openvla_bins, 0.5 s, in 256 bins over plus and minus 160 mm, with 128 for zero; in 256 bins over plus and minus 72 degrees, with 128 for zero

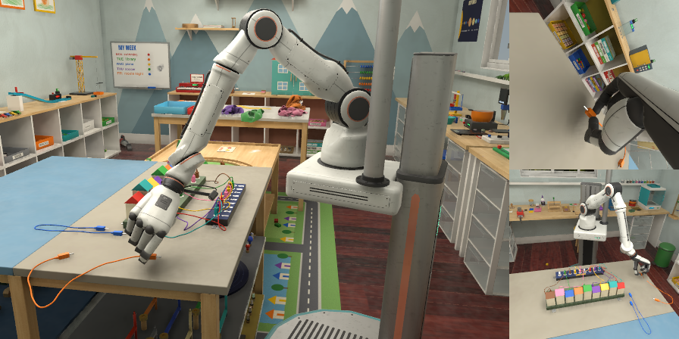R -296 238 1157, -45 85 27, -6 27 -96, 0, tips 25 52 154, 26 81 156, 9 64 89, -14 60 80, -31 59 72. Base. Camera 1338, 2 -96 -28

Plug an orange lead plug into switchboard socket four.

138 137 130 128 127 128 0 128 123 130 128 133 131 128 128 128 127 129 127 128 128 128 128 128 128
